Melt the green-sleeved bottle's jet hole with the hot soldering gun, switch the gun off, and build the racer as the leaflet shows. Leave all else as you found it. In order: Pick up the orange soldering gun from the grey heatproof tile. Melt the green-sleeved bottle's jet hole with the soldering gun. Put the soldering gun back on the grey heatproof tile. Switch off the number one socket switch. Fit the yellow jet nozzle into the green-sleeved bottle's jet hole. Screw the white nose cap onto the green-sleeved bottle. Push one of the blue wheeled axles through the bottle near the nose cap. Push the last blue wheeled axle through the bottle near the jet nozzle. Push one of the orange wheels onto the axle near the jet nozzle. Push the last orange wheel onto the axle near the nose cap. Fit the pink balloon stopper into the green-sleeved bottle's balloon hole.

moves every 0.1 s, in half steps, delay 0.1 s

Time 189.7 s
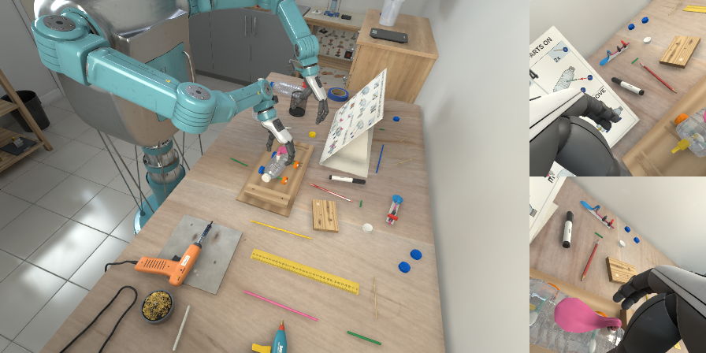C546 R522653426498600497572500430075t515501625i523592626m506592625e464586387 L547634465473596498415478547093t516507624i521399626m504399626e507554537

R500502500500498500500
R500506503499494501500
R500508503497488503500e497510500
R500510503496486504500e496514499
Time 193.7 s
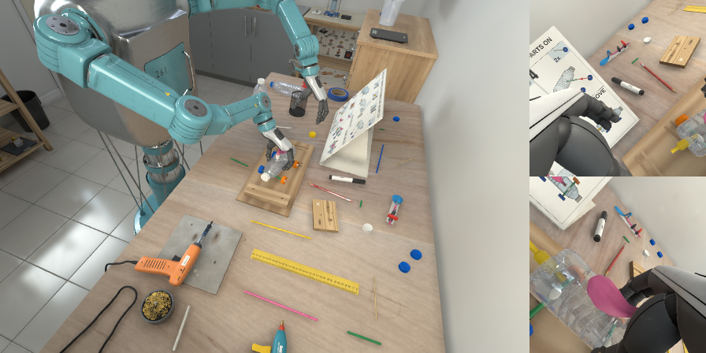C546 R523663427493599490586501449052t516512624i523578625m506578625e460596389 L547634465473596498415478547093t516507624i521399626m504399626e507554537

hold
hold
R500492500500498500500
R499482499500496500500
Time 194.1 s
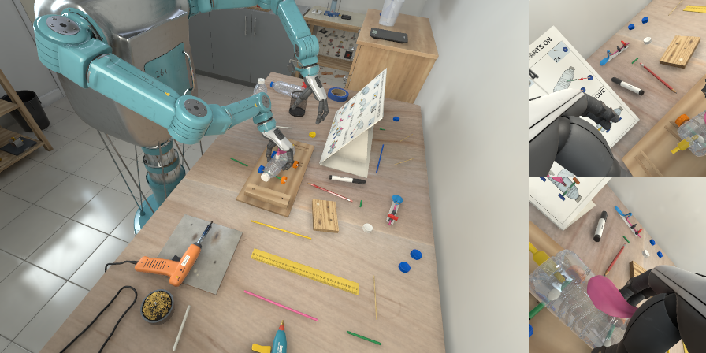C546 R523663427493599490586501450049t515513624i524577626m506577625e460596389 L547634465473596498415478547093t516507624i521399626m504399626e507554537

R498468493500490500500
R497458489500482500500
R496462483500472500500
R496470480500466500500
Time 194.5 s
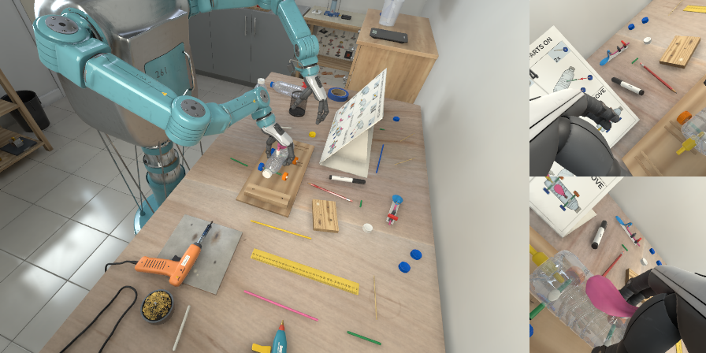C546 R522656426494599489591501459048t515513624i524577626m506576625e460594384 L547634465473596498415478547093t516507624i521399626m504399626e507554537

R495482479500464500500
R495490479500464500500
R493496478500464500500e485482451
R493498478500462500500t501513499i499493499m500492498e484480453
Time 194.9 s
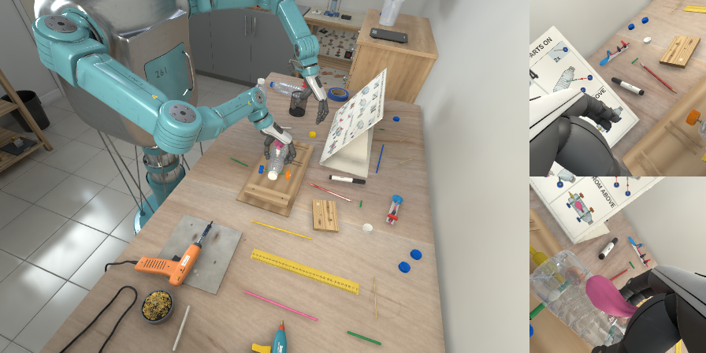C546 R521653422497599488598500481048t515513624i524577626m507576625e458590372 L547634465473596498415478547093t516507624i521399626m504399626e507554537

R493498478501462501500
R493498478501464501500
R496496478500464500500
R496496478500462500500
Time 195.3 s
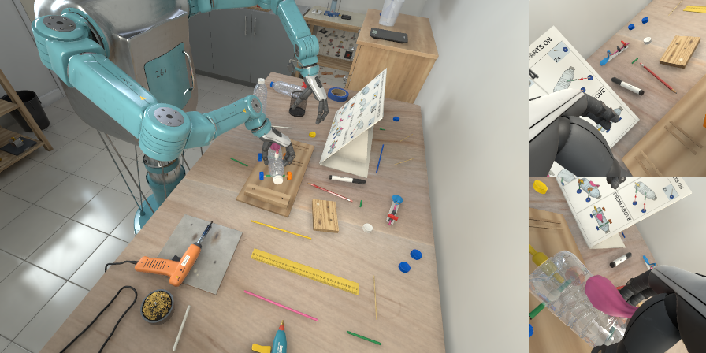C546 R520652416501599488599501512047t516514624i524576625m507576625e454586362 L547634465473596498415478547093t516507624i521399626m504399626e507554537

R493498478500462500500
R493498478500464503500
R493500478500464503500
R496500478500464500500e489472476
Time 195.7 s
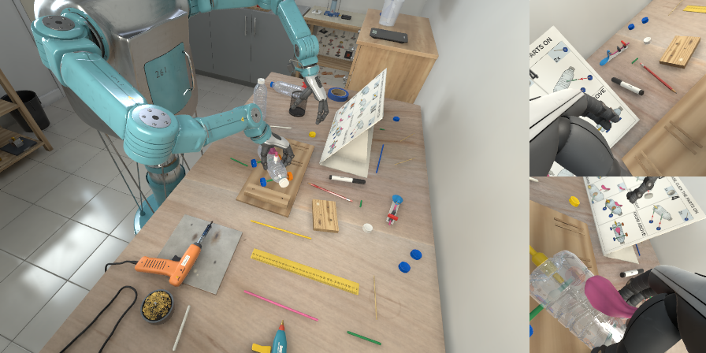C546 R519652412503599488592502539048t516512625i523576625m507576625e450583355 L547634465473596498415478547093t516507624i521399626m504399626e507554537

R496502478500462500500
R493502478501462501500
R493504478501464501500
R495502476500464500500
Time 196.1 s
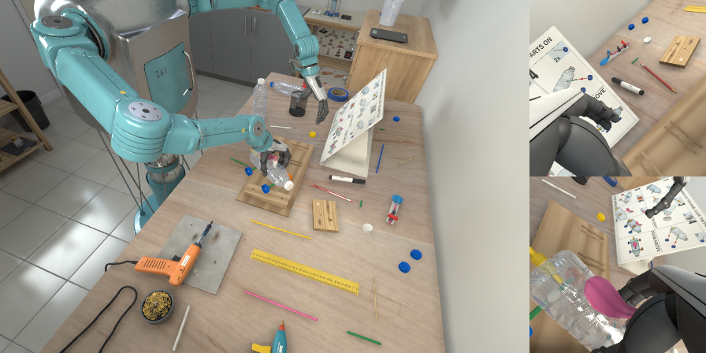C546 R518652407507599490578501562051t516511625i524577626m507576625e448577351 L547634465473596498415478547093t516507624i521399626m504399626e507554537

R493504478500462500500
R495504476500462500500
R496502478500464500500
R495504479500464500500
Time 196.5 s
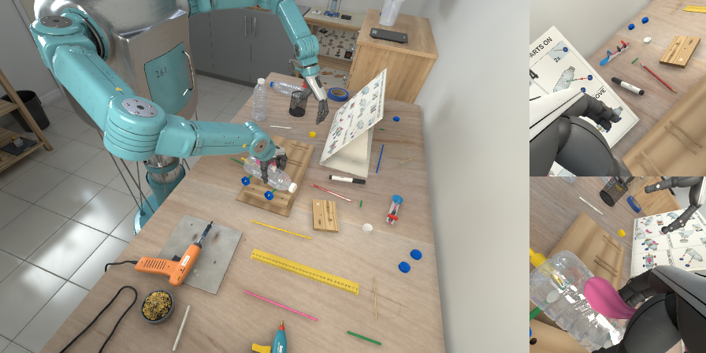C546 R517653402509599492559501581053t516509625i524577626m507577625e447575349 L547634465473596498415478547093t516507624i521399626m504399626e507554537

R494508480500464500500i500493499m499492499
R495510482500466500500
R497516486500476500500
R498524490500484500500e505516510
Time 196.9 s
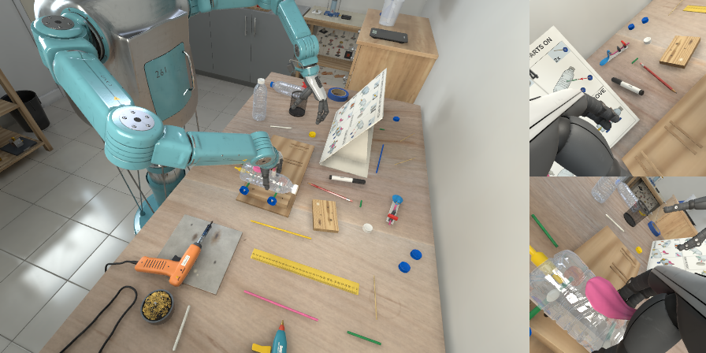C546 R516655398511599495537501593054t516509625i524578626m506578626e445580348 L547634465473596498415478547093t516507624i521399626m504399626e507554537

R498528496
R500526500
R500518500
R500510500
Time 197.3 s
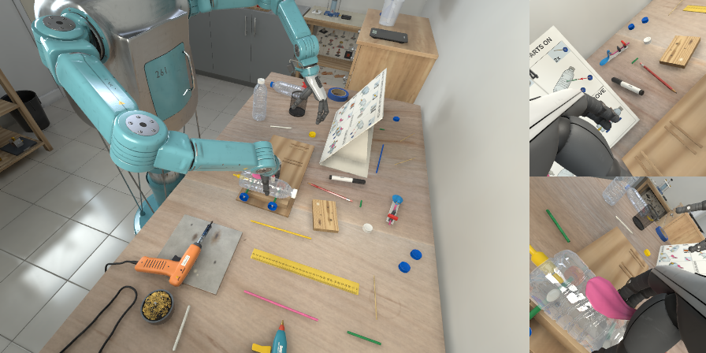C546 R516660397511599495533501595054t516509625i524578626m506578626e445584350 L547634465473596498415478547093t516507624i521399626m504399626e507554537

hold
hold
Rt500513499i499494499m500493498
Rt500505500i500498500m500498500
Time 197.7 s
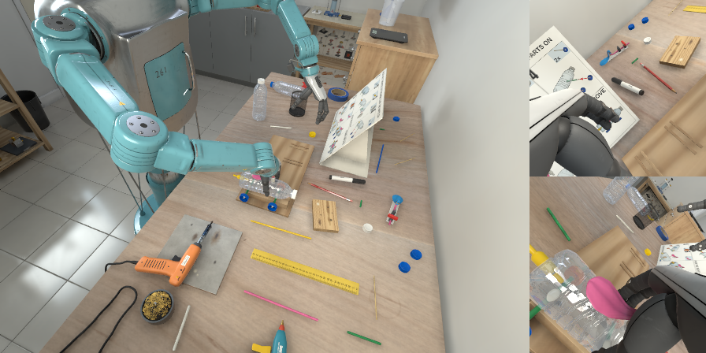C546 R516661397511599495533501594054t516509625i524578626m506578626e445584351 L547634465474596498415478547093t516507624i521399626m504399626e507554537

Rt500499500i500501500m500501500
Rt500499500i500502500
Rt500498500i500502500m500502500
Rt500498500i500502500m500503500
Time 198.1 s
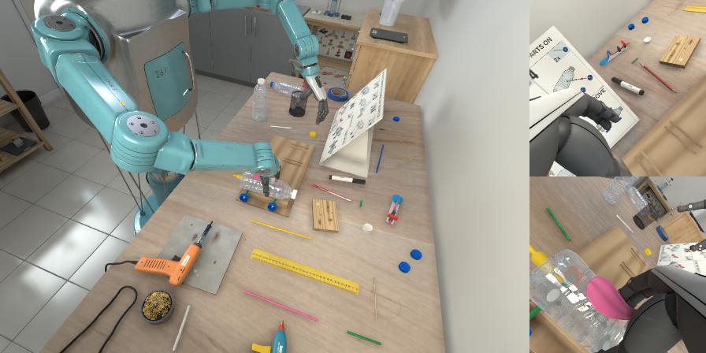C546 R516661397511599495533501594058t515507625i524580626m506579626e445584351 L547634465473596498415478547093t516507624i521399626m504399626e507554537

Rt500495500i500507500m500507500
Ri500508500m500509500
Rt500499500m500507499
Rt500502500m500503499
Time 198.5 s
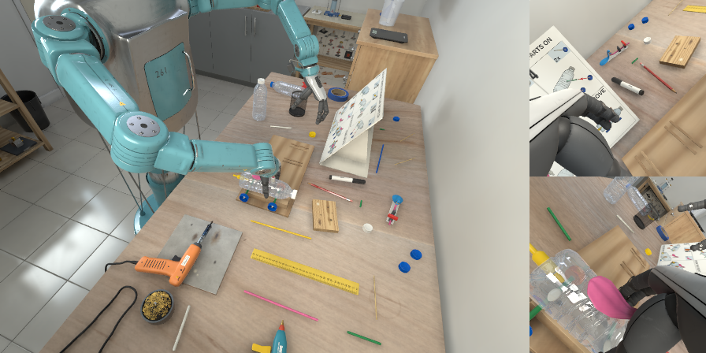C546 R516661397511599495533501594069t515502625i524587626m506587626e445584351 L547634465473596498415478547093t516507624i521399626m504399626e507554537

hold
Rt500502500
R500498500
R500490500
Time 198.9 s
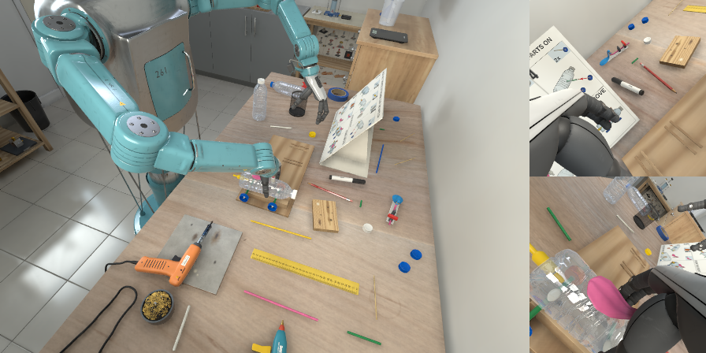C546 R516661397511599495533501594069t515504625i524588626m506588625e445584351 L547634465473596498415478547093t516507624i521399626m504399626e507554537

R500482500
R501474499
R500470500
R500476500
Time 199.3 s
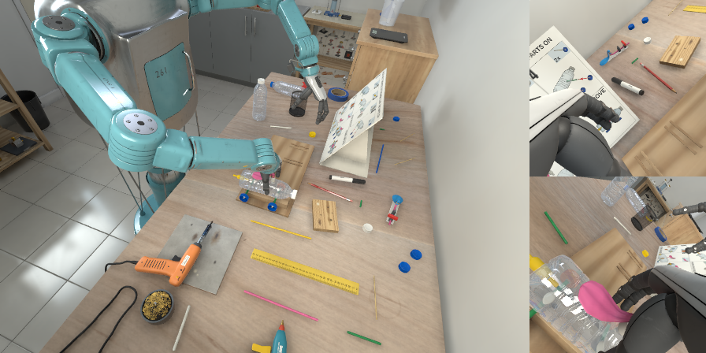C546 R516657397511599495533501594068t515505625i524588626m506588625e445582350 L547634465473596498415478547093t516507624i521399626m504399626e507554537

R500482500
R500490500
hold
hold
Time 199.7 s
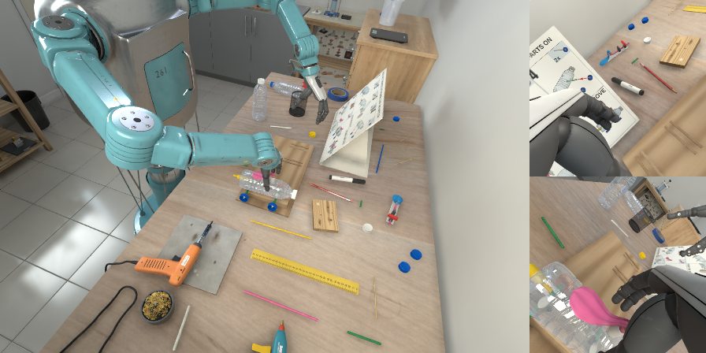C546 R516653397511599495533501594068t515505625i524588626m506588625e445580348 L547634465473596498415478547093t516507624i521399626m504399626e507554537

R500498500500506500500t500502500i500498500m500497500
R501496499503514500500t500508500i500492500m500492500
R501492499503522500500t500511500i500489500m500488500
R501490499503528500500t500511500i500489500m500488500e491476486
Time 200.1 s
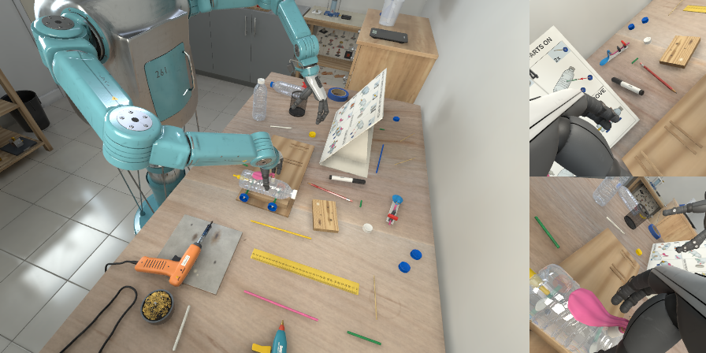C546 R516653397511599495537500593064t515507625i524586626m506586625e444580348 L547634465473596498415478547093t516507624i521399626m504399626e507554537

R501490499501526499500t500510500i500488500m500488500e492474488
R500492497501520499500t500510500i500494500m500495500e497480492
R500496497503512500500t500508500i500494500m500495500e498488496
Rt500501500m500498500
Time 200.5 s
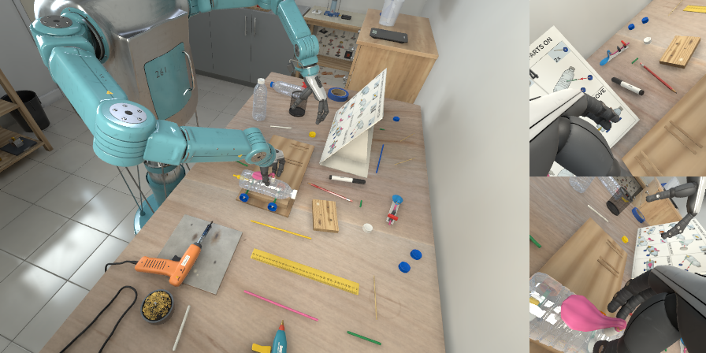C546 R516651397511599495554499584035t516521625i524572626m506572625e443575345 L547634465473596498415478547093t516507624i521399626m504399626e507554537

R500500500500500500500t500504499i499494499m500494499
Rt500501500i500499500m500499500
Rt500506499i500498499m500499499
Rt499501500i500501500m500501500
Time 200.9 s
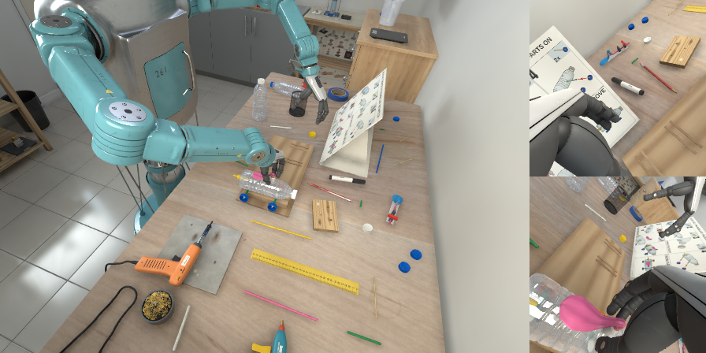C546 R516651396511599495555498583028t516524624i523567625m506567625e443574345 L547634465473596498415478547093t516507624i521399626m504399626e507554537

hold
hold
Rt500499500
R500498500
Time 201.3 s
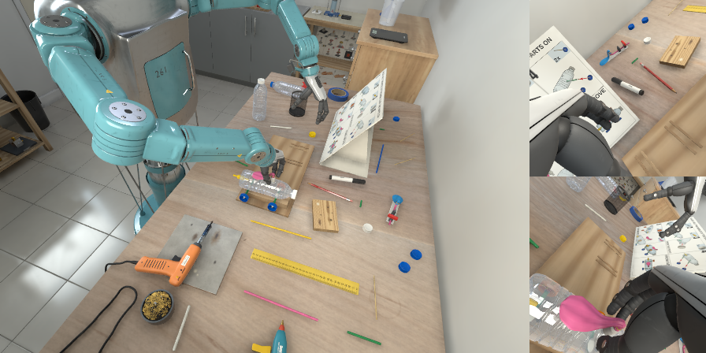C546 R516651396511599495555498584027t515526624i523568625m506568625e443574345 L547634465473596498415478547093t516507624i521399626m504399626e507554537

R500498500501500499500
R501498499
hold
hold
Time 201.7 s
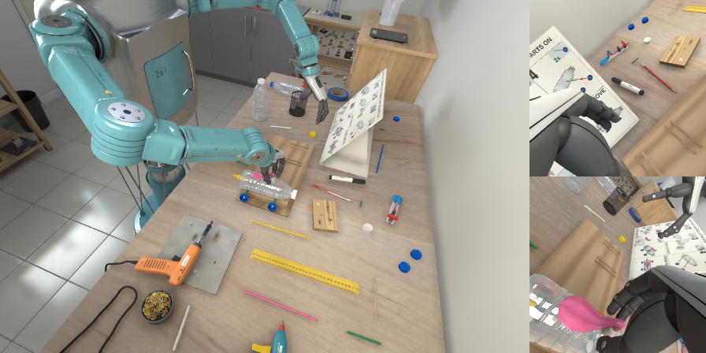C546 R516651396511599496555497584028t515525624i523568625m506568625e443575345 L547634465473596498415478547093t516507624i521399626m504399626e507554537

hold
Rt500505500i500496500m500496500
hold
Ri500496500
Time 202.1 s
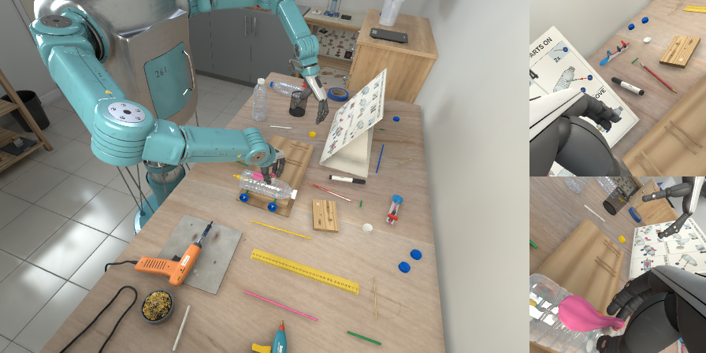C546 R516651396511599496555497584024t515527624i523566625m506567625e443575345 L547634465473596498415478547093t516507624i521399626m504399626e507554537

Rt500504500i500496500m500496500
Rt500503500i500496500m500496500
Rt500503500i500496500
Rt500504500i500496500m500496500
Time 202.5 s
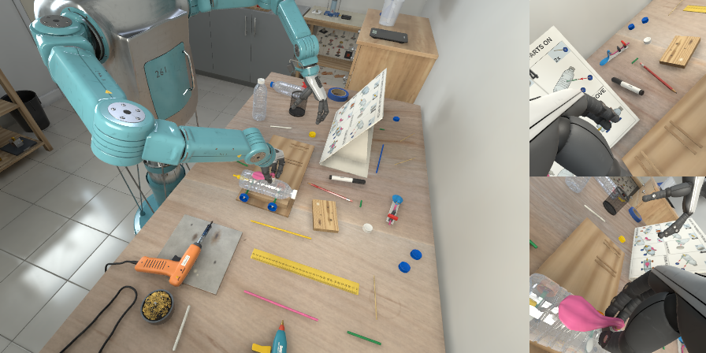C546 R516651396511599496555497584016t515532624i523562625m506562625e443575345 L547634465473596498415478547093t516507624i521399626m504399626e507554537

Rt500504500i500496500m500496500
Rt500504500i500495500m500496500
Rt500499500i500495500m500501500
Ri500495500m500501500
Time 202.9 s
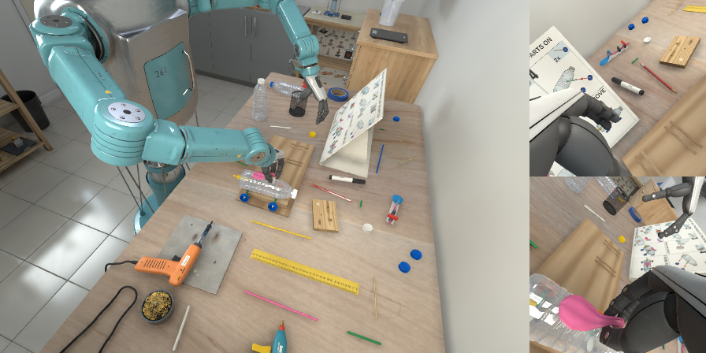C546 R516651396511599496555497584008t515535625i524557626m506559625e443575345 L547634465473596498415478547093t516507624i521399626m504399626e507554537

Rt500504499i500499499m500498499
Rt501509498i499499499m500496499
Rt501508498i500501499m500497499
Ri500499499
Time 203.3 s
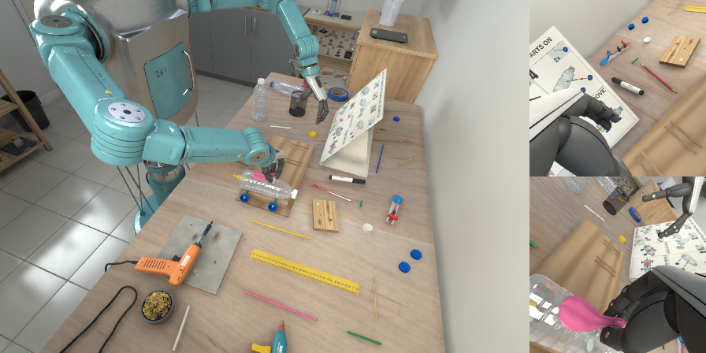C546 R516651396511599496555497584007t515536624i524556625m506559625e443575345 L547634465473596498415478547093t516507624i521399626m504399626e507554537

Rt500506498i500497499m500496499
Rt500506498
Rt500507498i499497499
Rm500496498
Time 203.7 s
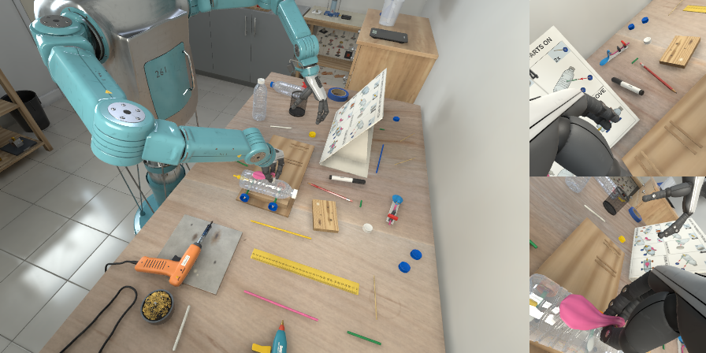C546 R516651396511599496555497584006t516536624i524555625m507559625e443575345 L547634465473596498415478547093t516507624i521399626m504399626e507554537

Rt501513496i498495498m499493497
Rt502521492i498491497m499489495
Rt502523490i498490496m499488494
R500504500
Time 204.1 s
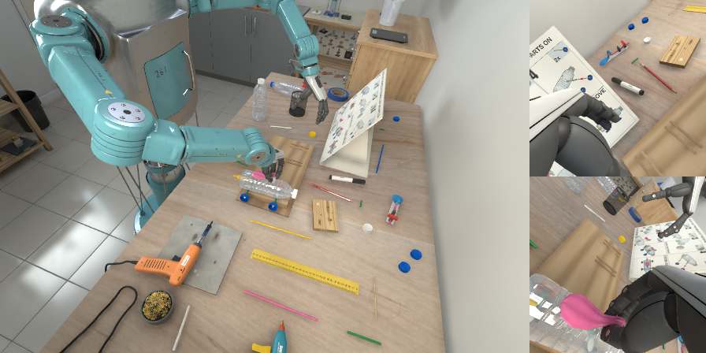C546 R516651396511599496555497584004t516537624i523555625m506558625e443575345 L547634465473596498415478547093t516507624i521399626m504399626e507554537

R500508500t501519493i498491497m499489495
R500514500t501518493i498492497
R500520500t502521491i498491496m500488494
R499522499t503524490i498490496m500487494
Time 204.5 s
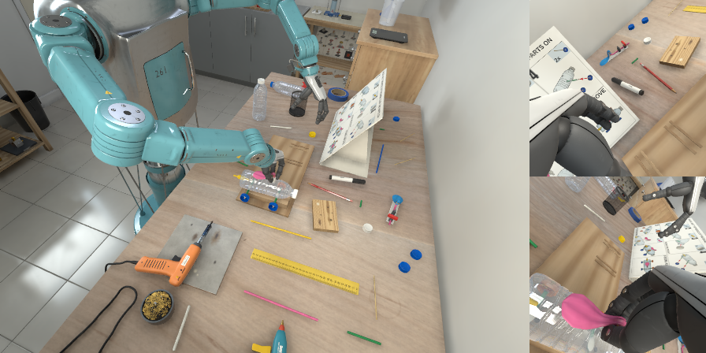C546 R516651397512599496555497584003t515538624i524553625m505558625e443575345 L547634465474596498415478547093t516507624i521399626m504399626e507554537

R499522499t503527487i497490495m500486493
Rt503527488i497490496
Rm499487494
Ri498489495
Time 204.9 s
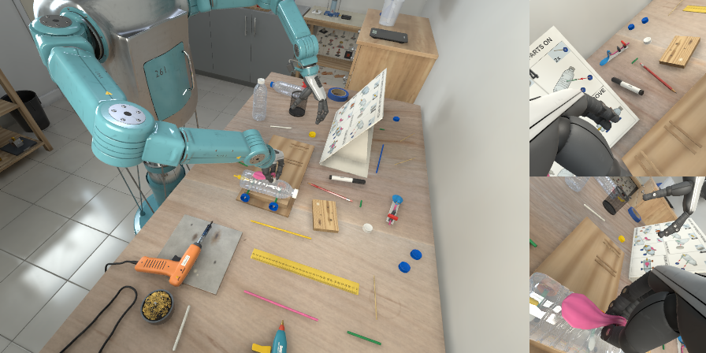C546 R517652397512599496555497583003t516538624i523553624m507558625e443576345 L547634465474596498415478547093t516507624i521399626m504399626e507554537

hold
hold
R496522499
hold
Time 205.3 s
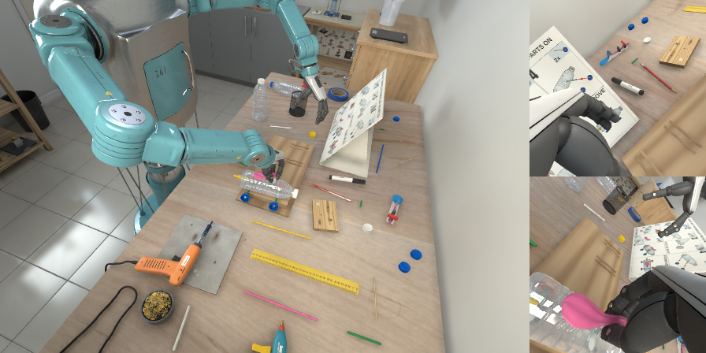C546 R517652396512599496555497583002t516538623i524552624m506558624e443576345 L547634465474596498415478547093t516507624i521399626m504399626e507554537

R496524499
R496518499
R496506499
R496496499
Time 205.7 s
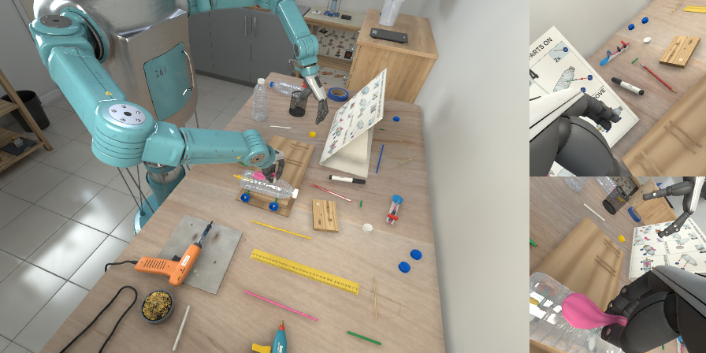C546 R517652396512599496555497583002t516538623i524552624m506558625e443576345 L547634465474596498415478547093t516507624i521399626m504399626e507554537

R497490500
R500486500
R500490500
hold
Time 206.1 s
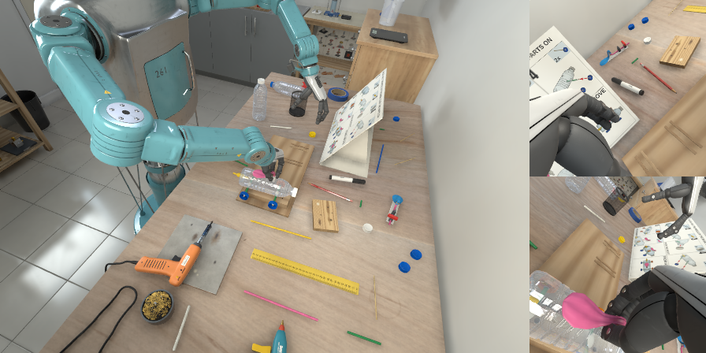C546 R516650396511599496555498584002t516538623i524552624m506558625e442575345 L547634465474596498415478547093t516507624i521399626m504399626e507554537

hold
R500492500
R503484503
R508474515
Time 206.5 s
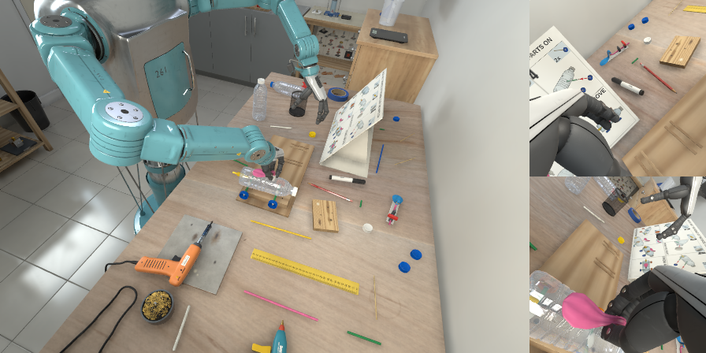C546 R516648396511599496555497584002t516538623i524552624m506558625e442574345 L547634465474596498415478547093t516507624i521399626m504399626e507554537

R514470532
R525476553e537480528
R534490572e550488546
R537508581e555502559
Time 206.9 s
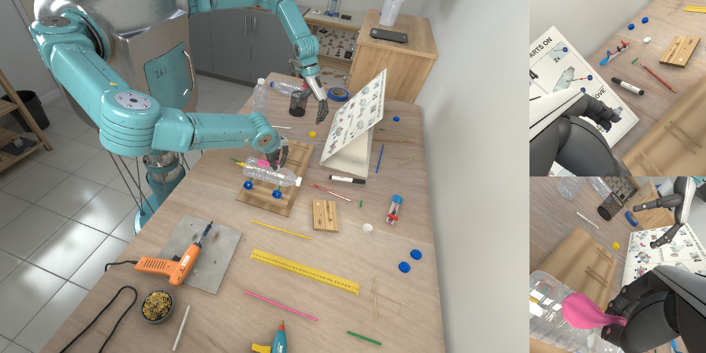C546 R520643405511599496555497584002t516538623i524552624m506558625e446571347 L547634465474596498415478547093t516507624i521399626m504399626e507554537

R536522579
R528536561
R520540543
R512534522
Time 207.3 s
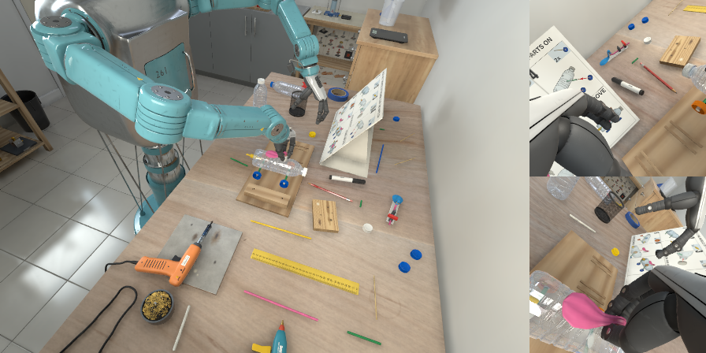C546 R527649420511599496555498584002t516538623i525552624m506558625e456573360 L547634465474596498415478547093t516507624i521399626m504399626e507554537

R505526510
R501516501
R500508500
R500504500
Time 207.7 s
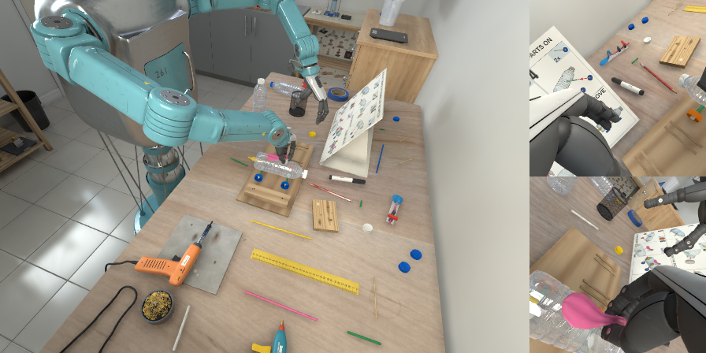C546 R528654422511599496555498584002t516538623i525552624m506558625e458578364 L547634465474596498415478547093t516507624i521399626m504399626e507554537

hold
Rm499485492
hold
hold
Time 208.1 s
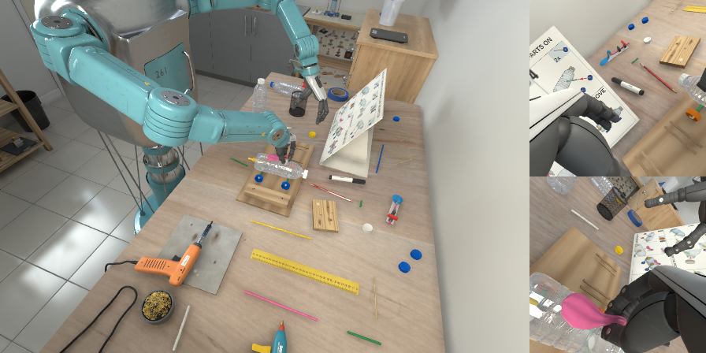C546 R528654422511599496555497584002t516539623i525552624m506558625e458578364 L547634465474596498415478547093t516507624i521399626m504399626e507554537

hold
Rt502522490i497491496m500488494
Rt501510497i498496499m500495498
Rt500499500i500501500m499500500
